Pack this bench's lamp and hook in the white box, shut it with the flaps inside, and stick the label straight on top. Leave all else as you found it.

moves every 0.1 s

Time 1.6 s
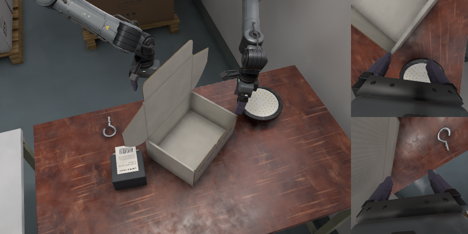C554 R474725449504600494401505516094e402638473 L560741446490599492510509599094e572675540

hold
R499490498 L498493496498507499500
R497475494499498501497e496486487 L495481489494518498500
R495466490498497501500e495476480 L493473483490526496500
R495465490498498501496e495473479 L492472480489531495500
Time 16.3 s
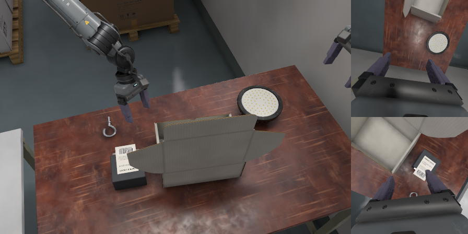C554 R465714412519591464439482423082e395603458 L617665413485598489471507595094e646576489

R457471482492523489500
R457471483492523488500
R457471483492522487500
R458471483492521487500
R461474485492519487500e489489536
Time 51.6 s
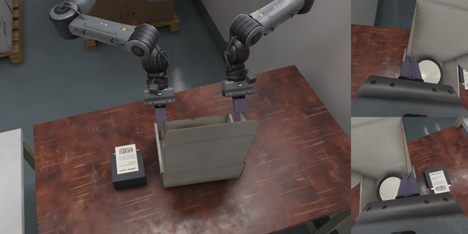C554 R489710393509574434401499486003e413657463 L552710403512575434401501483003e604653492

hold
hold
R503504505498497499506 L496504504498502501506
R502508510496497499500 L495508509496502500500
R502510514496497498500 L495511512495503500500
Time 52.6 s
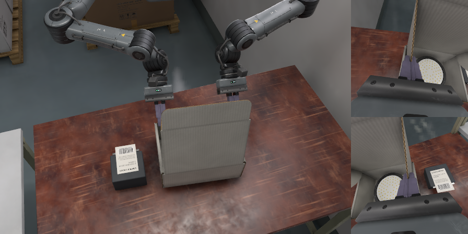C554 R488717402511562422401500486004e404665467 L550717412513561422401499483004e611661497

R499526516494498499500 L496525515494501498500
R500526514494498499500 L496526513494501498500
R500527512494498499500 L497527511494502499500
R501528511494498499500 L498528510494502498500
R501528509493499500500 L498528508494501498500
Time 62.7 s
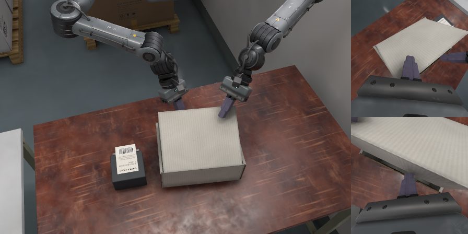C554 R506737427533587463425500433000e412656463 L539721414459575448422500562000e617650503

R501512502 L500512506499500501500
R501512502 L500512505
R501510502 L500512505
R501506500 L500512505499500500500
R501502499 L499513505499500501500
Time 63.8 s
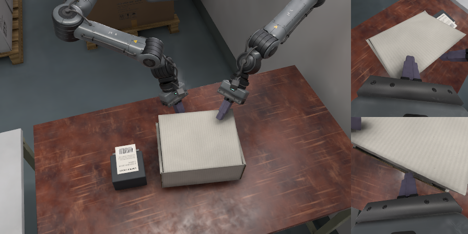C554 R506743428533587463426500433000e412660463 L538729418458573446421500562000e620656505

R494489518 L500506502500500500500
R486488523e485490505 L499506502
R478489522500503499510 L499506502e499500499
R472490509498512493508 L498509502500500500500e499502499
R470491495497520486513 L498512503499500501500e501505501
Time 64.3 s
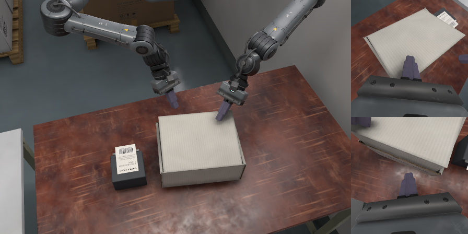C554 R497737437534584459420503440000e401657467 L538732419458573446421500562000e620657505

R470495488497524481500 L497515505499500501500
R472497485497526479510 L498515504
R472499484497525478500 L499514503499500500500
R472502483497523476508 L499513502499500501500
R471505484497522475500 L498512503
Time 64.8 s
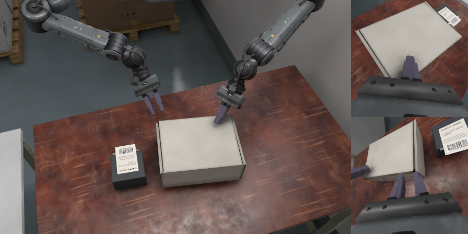C554 R481735429540566437409537480026e378666484 L537739421456571445421500562000e620661505

R470508484497522474504e475517531 L499510502
R470510483497520472500e483517526 L499508501499500500500
R470512483496518471500e489519521 L499506501
R470516485497516470500
R470518485497515469500
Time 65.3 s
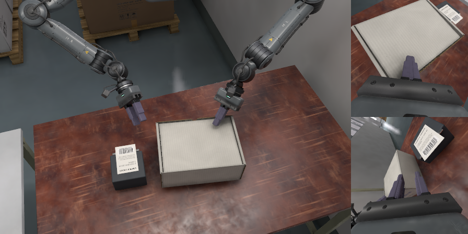C554 R464741420542541419439579508030e370676497 L536743421456570444421500562000e619663505

R470520484496513469500 L499496501
R471522485496511469500 L499490500
R473524487497509469500 L501482495500501500500
R476523488498507473500e516528500 L502478489500502500500
R486513493498504484500 L502483476500504500500
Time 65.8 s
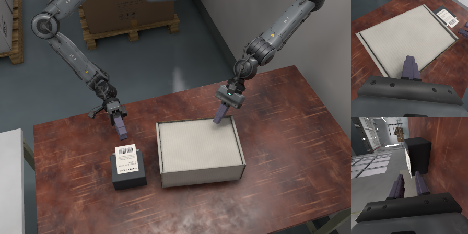C554 R449754413540513409493599511030e375692500 L536736419455571445422500563000e620660505

R496503497 L502488464500506500500
L502490459500507500500
L503491458500507500500
L503491460500507500500
L503492465500506500500
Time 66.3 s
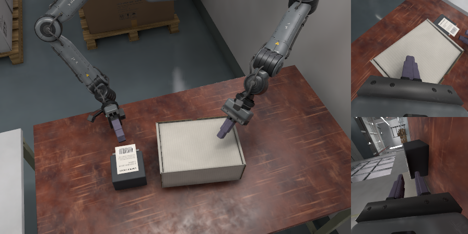C554 R448755412540510409498599510030e376693500 L538731398449571451431500572000e609658495

L502495479
L501499494500501500500
hold
hold
hold
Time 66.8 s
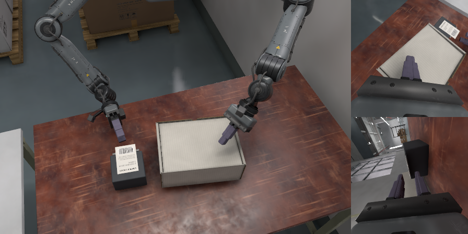C554 R448755412540510409498599510030e376693500 L538730393447571453433500575000e604657492

hold
L500500500
R500501499
hold
hold
hold
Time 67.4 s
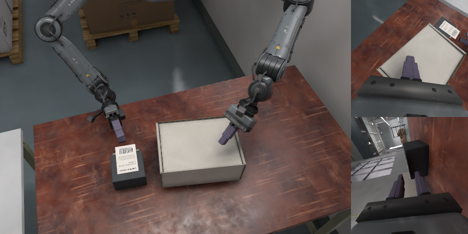C554 R448755412540510409498599510030e376693500 L538729393447571453433500575000e604657492

R503501493
R506501486
R507501484
R506501485
R506501487
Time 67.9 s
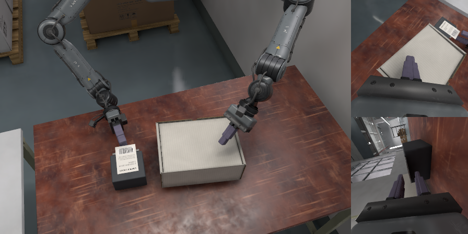C554 R450755405540510409498599510030e379695497 L538729393447571453433500574000e604657492

R505501489
R503500493
R501500498
hold
R499500501500500500470
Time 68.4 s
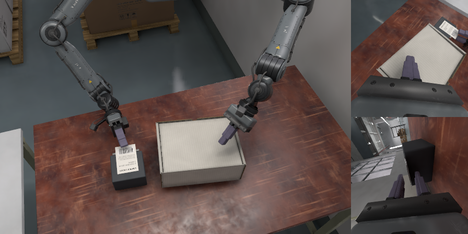C554 R452755402540510409498599510030e381696495 L538729393447571453433500575000e604657492

hold
R500500500
hold
hold
R500502500501500500500
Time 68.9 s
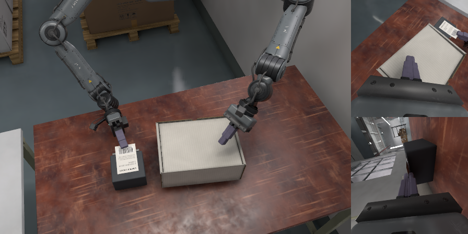C554 R452754402540509409498600509000e381695495 L538729393447571453433500575000e604657492

R500504500
hold
hold
R499497502503500501500
R498490505505500501500
R497484507505500501500
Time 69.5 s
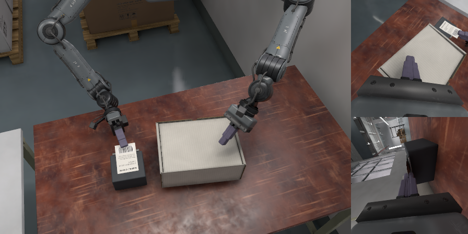C554 R452752403540512409498599512000e378693496 L538729392447571453433500574000e604657492

R497483507505500501500
R498481505505500501500
R498478505504500501500
R497475506504500501500e485478506
R496473507504500501500e485477507
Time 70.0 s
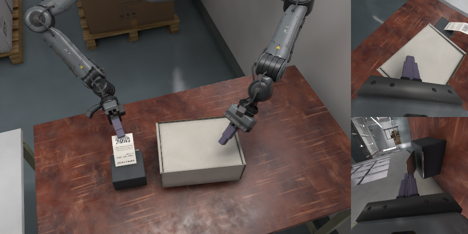C554 R450741406539521410496598521000e370682499 L538730393447571453433500575000e604657492

R497471506504500500500e485478510
R497474506504500500500e487480510
R499484504
R500494502
hold
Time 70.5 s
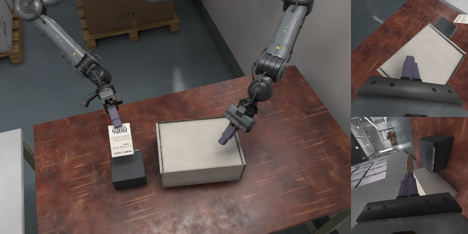C554 R449730409539525411495597526000e364674503 L538730393447571453433500575000e604657492

hold
R515493499
R531485500500501500500
R541481500
R545482501500502500500
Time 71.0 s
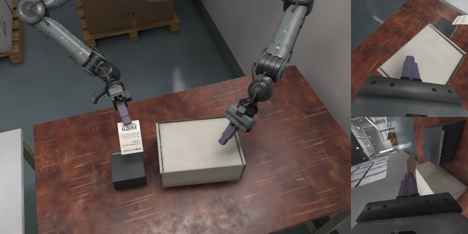C554 R457726409538525411495597526000e368676498 L538729393447571453433500575000e604657492

R548485501
R550489501500501500500e530513471
R550492501500502500500e535514471
R550495501e539517473
R550501501500502500500e543518475
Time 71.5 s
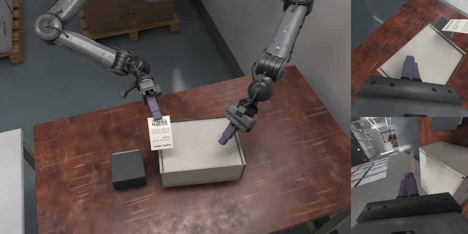C554 R487719410536525410496597526000e386684483 L538729392447571453433500575000e604657492

R549505501e547518477
R549509501500502500500e549517481
R548512501e550516484
R544514501500501500500
R536514501500501500500
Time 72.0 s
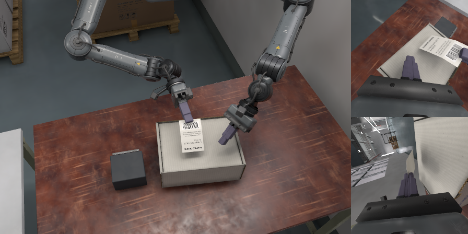C554 R514725410533525409497597526000e412694474 L538730393447571453433500574000e604657492

R520508501
R506503501
hold
hold
hold
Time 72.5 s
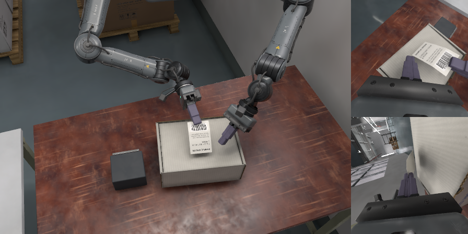C554 R519727410532525409497597526000e418695473 L538729393447571453433500575000e604657492

hold
hold
hold
R500500501
hold
hold
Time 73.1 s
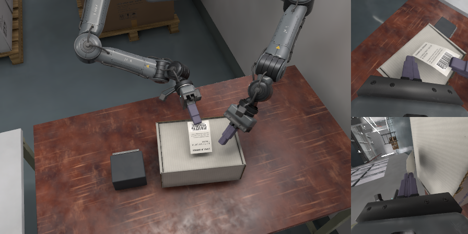C554 R519727411532525409497597526000e418695473 L538730393447571453433500575000e604657492

hold
R500507500 L491503498
R500514500 L482506497
R499516501501500500500 L477507497
R499514502503500500500 L478507497
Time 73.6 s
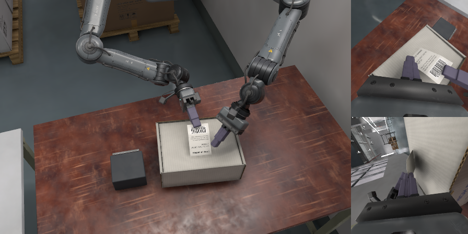C554 R519732411532527409497596527000e419697474 L531732391447571453433499575000e600659490

R500513504504500501500 L480508497
R500513504505500501500 L480510497
R500513504505500501500 L480511498
R499512504505500500500 L482512498
R499508503503500500500 L489512499
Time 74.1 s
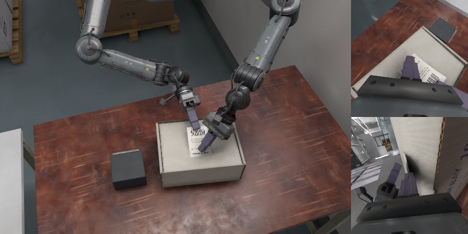C554 R519739413532535412496593535000e418701477 L520738390447571453433499575000e592663486

L495513500
L499511499
L500510500
L500506500
L500505501
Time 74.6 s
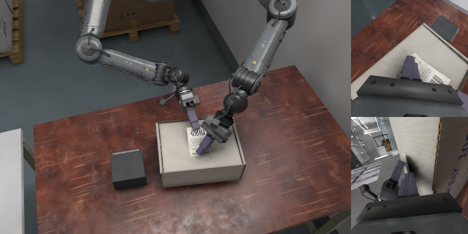C554 R519739413532535412496593536000e417701477 L520742390447570453433500575000e590666485

L500505501500500499500
hold
hold
R500500500500500500510
R500500500500500500508
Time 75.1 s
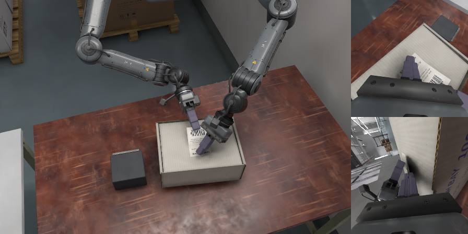C554 R519739413532535412496593536000e417701477 L520742390447570452433500575000e591666485

hold
hold
hold
R500500501
R500500501500500500506
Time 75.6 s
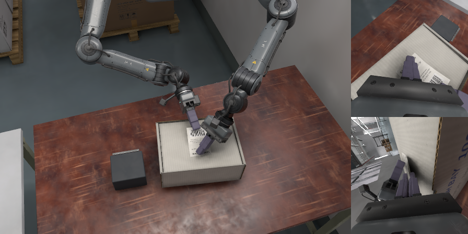C554 R519739413532535412496593536006e417701477 L520742390447570452433500575000e591666485

hold
hold
hold
hold
hold
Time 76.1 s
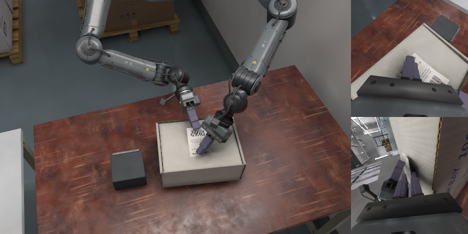C554 R519739413532535412496593536012e418701477 L520742390447570452433500575000e591666485

R499500505
R498499513e499496497
R497498521500499500500e497494497
R495498526499497499500e495495498
R492500531498495498500e490496500
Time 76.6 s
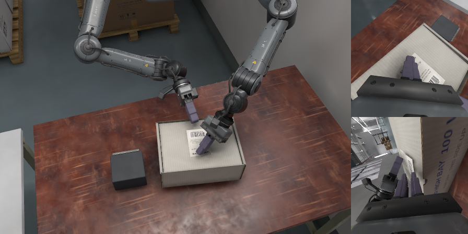C554 R517739423535534413496594535012e416699476 L520742390447570452433500575000e591666485

R489502535498491497500e483497504
R488507531497489496500e477498507
R488516523496487495500e476499509
R490523512496487495500e478499509
R492528502497487495500e484499507
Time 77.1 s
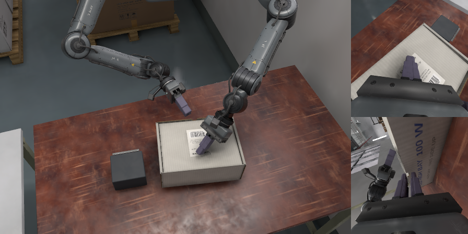C554 R511746435556525421497596528012e405698479 L520742390447570452433500575000e591666485

R495528495498490497500e492500504 L500505505
R497521490499494499500e500501500 L499505511
R500512491 L498506519
R501505496 L497506524e514497507
L497506527
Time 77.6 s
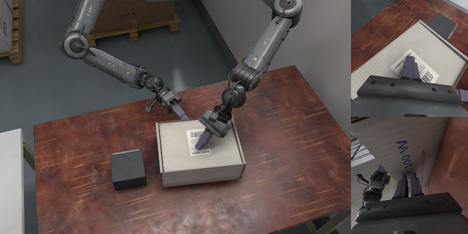C554 R510754431563522425497597526013e403698480 L519742395447570451433501574000e595665487

R500501500500500500500 L497506527
L497506527
L497506527
L497506526
L497506525
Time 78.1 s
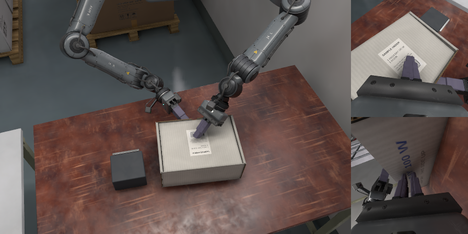C554 R510754431563522425497597526012e403698480 L517742408447570451433501574000e602665492

L498506521
hold
hold
hold
hold
R498499510 L501493506
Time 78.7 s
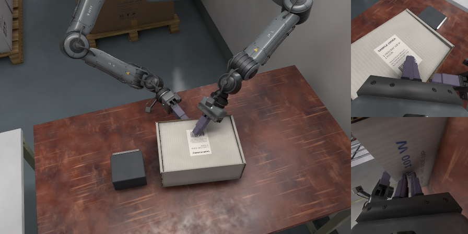C554 R510754432563522425497597525012e403698480 L517742412447570452433501574000e605665493

R493497520500501500513 L504481508502501500510
R482489519 L510472507501500500508
R470480511500500500525 L518473509500500500521
R463475506e464475508 L526477512
R462474505500500500516e463472510 L534482517500500500525
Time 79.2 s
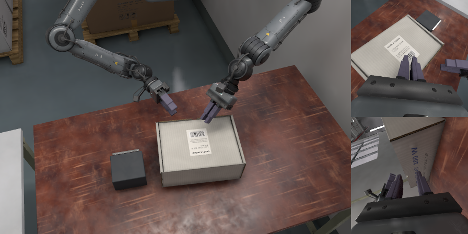C554 R496745439562522425497597526044e391692484 L527729417447570452433500574009e614658499

R463474505e463472514 L539483519
R465477505e465474517 L539483519501500500534
R478485503 L538483518e525487531
L536484516
L524490510
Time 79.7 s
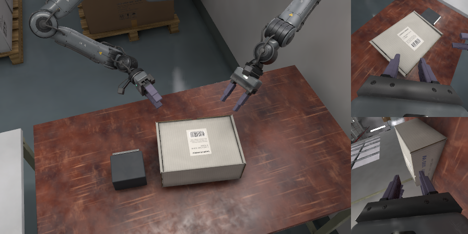C554 R484736441562522425497597526050e377682490 L548720427447571452433500574050e629651516

hold
hold
hold
hold
hold
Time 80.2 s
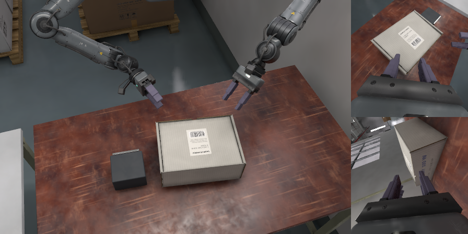C554 R484737441562522425497597526050e377682490 L548720427447571453433500574050e630651518

L501501500
hold
hold
hold
hold
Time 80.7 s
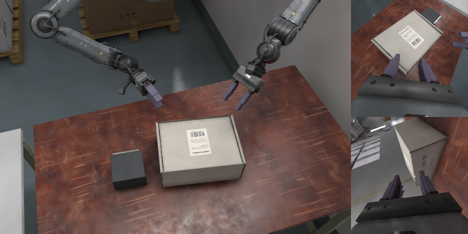C554 R484737441562522425497597526050e377682490 L548720427447571453433500574050e630651518

hold
hold
hold
hold
hold
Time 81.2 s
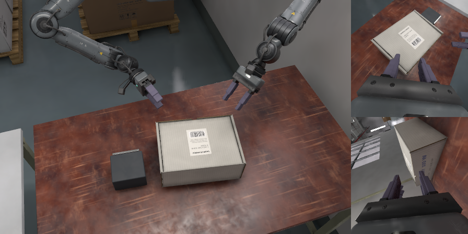C554 R484737441562522425497597526050e377682490 L548720427447571453433500574050e630651518

done
